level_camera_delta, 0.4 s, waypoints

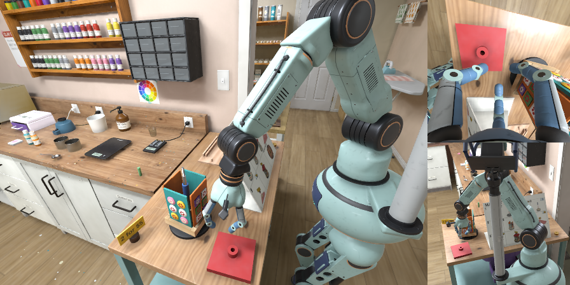R 5 485 395, -16 99 -6, -74 -8 67, 45, tips 0 -30 147, 26 15 147, -26 15 147. Base. Camera 603, -2 49 87, 100 5 0

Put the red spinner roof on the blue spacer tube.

R525558469506511481501t500500500i500500500m500500500
